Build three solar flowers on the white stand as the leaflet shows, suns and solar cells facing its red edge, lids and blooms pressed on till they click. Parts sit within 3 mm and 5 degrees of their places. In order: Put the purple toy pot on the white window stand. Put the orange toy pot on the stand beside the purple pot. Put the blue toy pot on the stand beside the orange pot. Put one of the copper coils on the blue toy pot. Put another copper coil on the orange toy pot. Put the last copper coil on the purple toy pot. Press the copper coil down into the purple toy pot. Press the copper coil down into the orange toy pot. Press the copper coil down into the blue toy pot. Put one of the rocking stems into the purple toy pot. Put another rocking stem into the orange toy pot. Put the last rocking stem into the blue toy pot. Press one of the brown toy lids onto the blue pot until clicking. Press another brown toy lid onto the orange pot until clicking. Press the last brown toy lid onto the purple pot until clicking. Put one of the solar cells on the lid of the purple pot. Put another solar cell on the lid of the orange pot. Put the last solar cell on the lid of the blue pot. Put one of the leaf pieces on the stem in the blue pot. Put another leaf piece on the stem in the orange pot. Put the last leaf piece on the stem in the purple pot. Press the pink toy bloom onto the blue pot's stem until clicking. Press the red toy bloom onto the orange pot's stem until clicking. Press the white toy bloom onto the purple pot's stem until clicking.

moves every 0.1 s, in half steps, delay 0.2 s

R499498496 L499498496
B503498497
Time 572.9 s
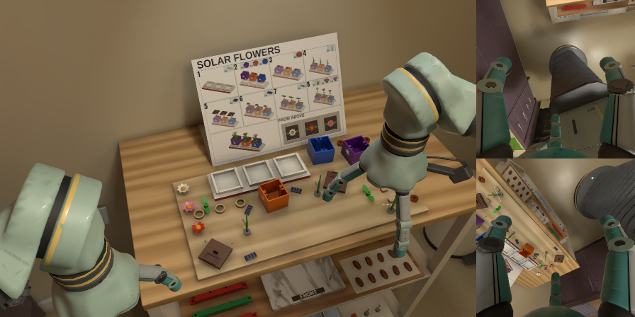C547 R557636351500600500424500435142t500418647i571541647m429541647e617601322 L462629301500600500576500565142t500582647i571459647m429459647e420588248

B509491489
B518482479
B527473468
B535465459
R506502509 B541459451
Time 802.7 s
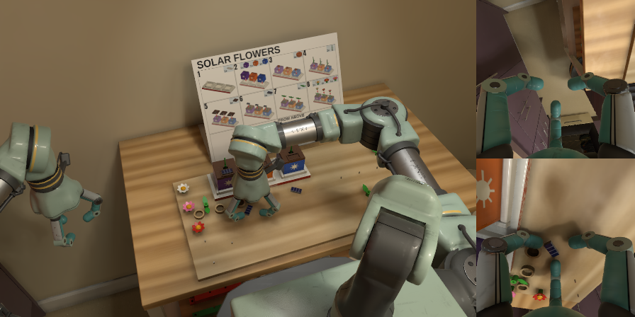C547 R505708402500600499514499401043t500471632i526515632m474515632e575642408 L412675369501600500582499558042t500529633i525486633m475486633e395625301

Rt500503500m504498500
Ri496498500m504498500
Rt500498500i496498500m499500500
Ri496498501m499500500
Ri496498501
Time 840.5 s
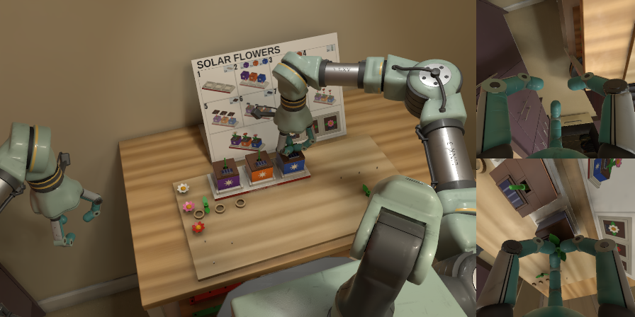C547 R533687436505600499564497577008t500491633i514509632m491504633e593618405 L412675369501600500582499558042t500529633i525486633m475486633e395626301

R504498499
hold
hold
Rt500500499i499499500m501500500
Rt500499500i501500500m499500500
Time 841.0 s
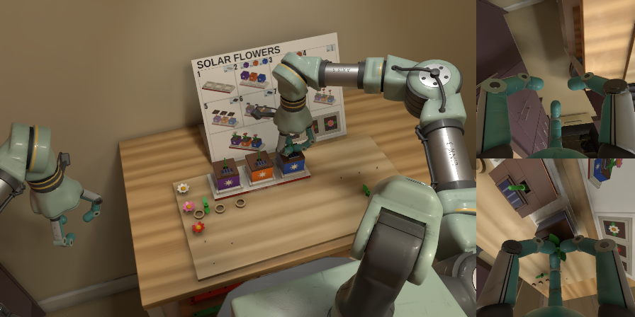C547 R533687436505600499564497577008t500491633i514509632m491504633e593618405 L412675369501600500582499558042t500529633i525486633m475486633e395626301

R502498498t500498500i502501500m498501500
Rt500496500i503502499m497502499
Rt500495500i504503500m496503500
Rt500487500i509505500m489507500
Rt500489500i506504500
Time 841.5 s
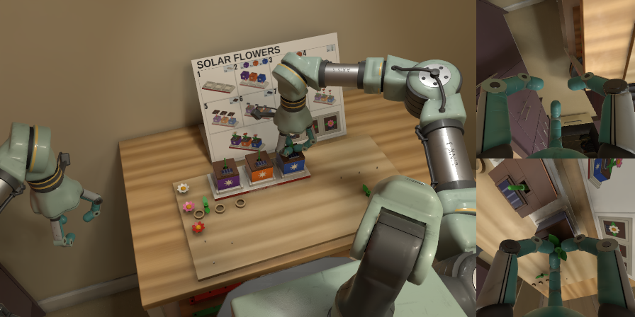C547 R533687436505600499564497577013t500488633i517510632m489505633e593618405 L412675369501600500582499558042t500529633i525486633m475486633e395626301

Ri502501500m493505500
hold
hold
Ri499499500
hold
hold
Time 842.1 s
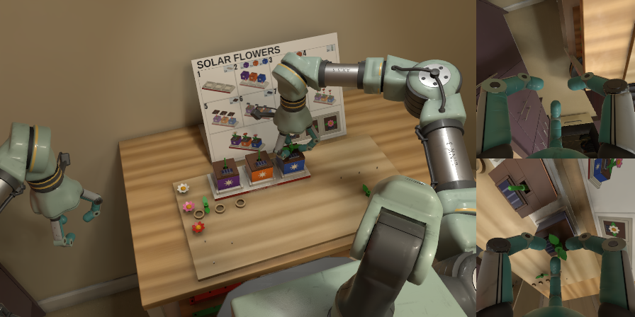C547 R533687436505600499564497577033t500476633i521512632m479512633e593618405 L412675369501600500582499558042t500529633i525486633m475486633e395626301

R504488497
R506476497m501500500
R515462493500504500500t500503499i497498499m504498498
R528456487500510502500t500501500i500500501m501500500
R555468477500518502500t500502499i497498499m503498498
R579486466500526502500t500500501i500500501m499501501
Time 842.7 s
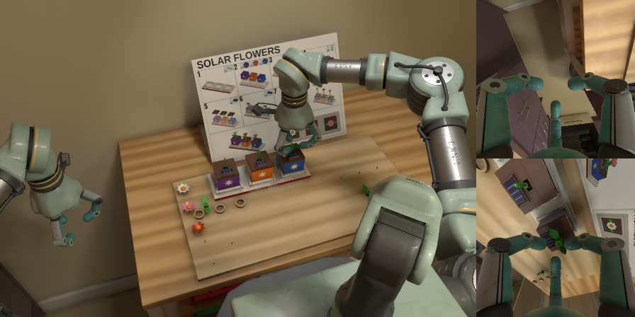C547 R534683436505600499565497576030t500477632i520512632m481511632e593617405 L412675369501600500582499558042t500529633i525486633m475486633e395626301

R599510459502532502500
R608526457502536502500
R610534455503536504500
R608538455501536504500
R608542455500536502500
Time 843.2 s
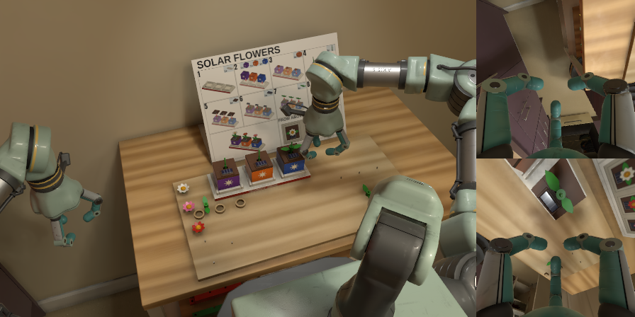C547 R554684427503600500581498558030t500477633i520511633m481511633e617617400 L412675369501600500582499558042t500529633i525486633m475486633e395626301

R606544456500536502500
R602544456500534502500
R595540460500532502500
R576532467500526502500
R555522477500518502500
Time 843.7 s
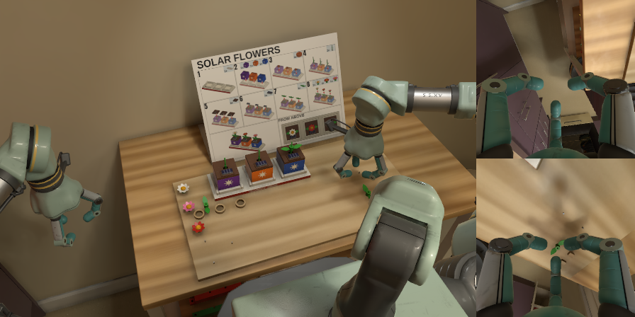C547 R576694418501600500594499535030t500477633i520511633m481512633e640625390 L412675369501600500582499558042t500529633i525486633m475486633e395626301

R530512487500510500500
hold
hold
hold
hold
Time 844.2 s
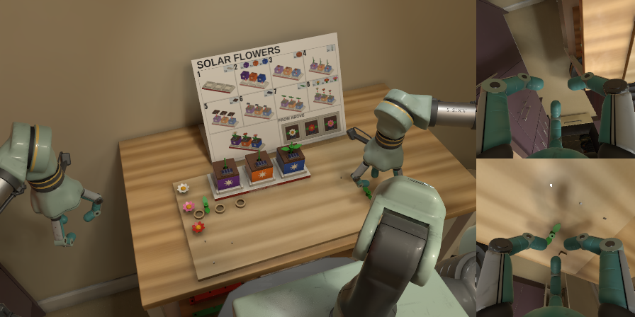C547 R583697415500600500596500527030t500477633i520511633m481512633e646628385 L412675369500600500582500558042t500529633i525486633m475486633e395626301

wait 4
R498496498
hold
hold
hold
R501512496
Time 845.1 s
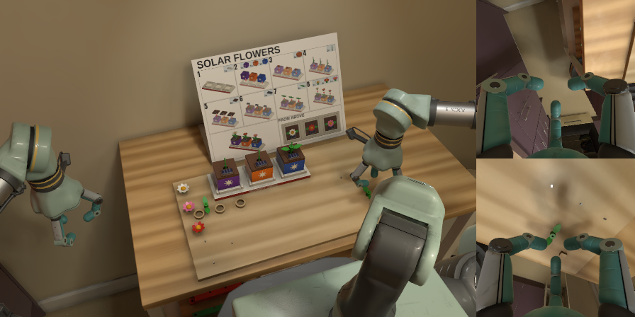C547 R583697415500600500596500527030t500477633i520511633m481512633e646628386 L412675369500600500582500558042t500529633i525486633m475486633e395626301

R501528496
R501546496498502502500
R500550498
R500542498
R500526498
R502512498
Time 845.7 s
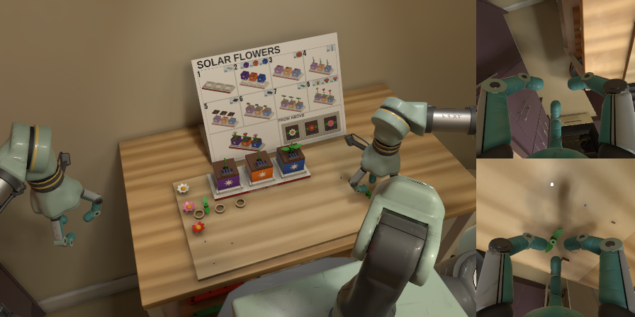C547 R583705415500600499597501526030t500477633i520511633m481512633e646632387 L412675369500600500582499558042t500529633i525486633m475486633e395626301

R502502498
hold
Rt500505500i496498500m504498500
Ri495497500m504497500
Rt500505500m504497500
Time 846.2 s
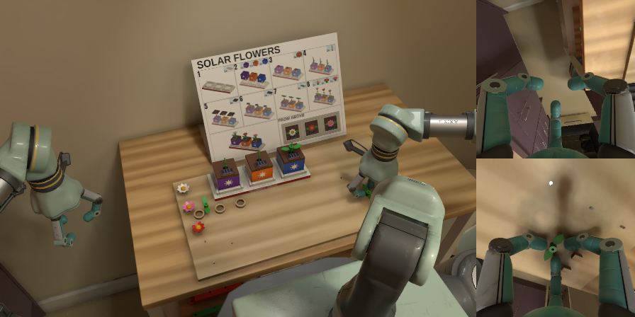C547 R583707415499600500597501526028t500478633i519511633m481511633e646633387 L412675369500600500582500558042t500529633i525486633m475486633e395626301

Rt500504500i495497500m505497500
Rt500504500i495497500m505497500
Rt500499500i495497500m505497500
Ri495497499m505497499
Rt500498499i495497499m505497499
